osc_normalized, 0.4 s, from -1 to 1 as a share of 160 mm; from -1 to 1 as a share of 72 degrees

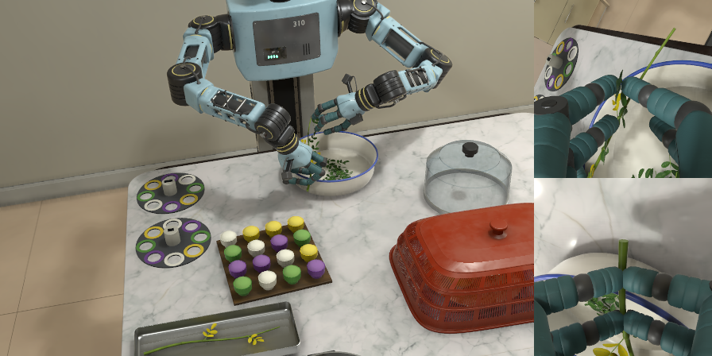R 553 -29 815, -9 40 -91, -42 -85 -33, 0, tips 19 -6 109, 19 6 109, -19 6 109, -19 -6 109. L 408 30 897, -36 -76 -54, -44 65 -61, 0, tips 18 6 130, 19 -10 132, -19 -11 131, -19 31 131. Base. Camera 1916 -266 1786, -82 7 -57, 15 98 -9

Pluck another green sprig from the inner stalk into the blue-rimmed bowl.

[0.000, 0.000, 0.000, 0.000, 0.000, 0.000, 0.99, 0.000, 0.000, 0.000, 0.000, 0.000, 0.000, 0.000, 0.000, 0.000, 0.000, 0.000, 0.000, 0.130, 0.235, -0.291, -0.008, -0.327, -0.151, 0.99, 0.000, 0.000, 0.000, 0.000, 0.000, 0.000, 0.000, 0.000, 0.000, 0.000, 0.000, 0.000, 0.000, 0.000, 0.000]
